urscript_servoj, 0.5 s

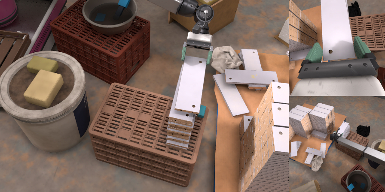R joints -78 76 332 322 -59 -74 -83, 338 1126 523, 83 -4 -55, -4 -100 0, 89. Camera 1223 1069 1455, -58 -10 -81, -17 99 0
servoj([-1.3569, 1.3231, 0.332, 0.322, -1.0266, -1.2962, -1.4531])
rq_move(13)

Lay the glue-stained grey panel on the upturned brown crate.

servoj([-1.3459, 1.3120, 0.335, 0.325, -1.0256, -1.3062, -1.4247])
rq_move(52)
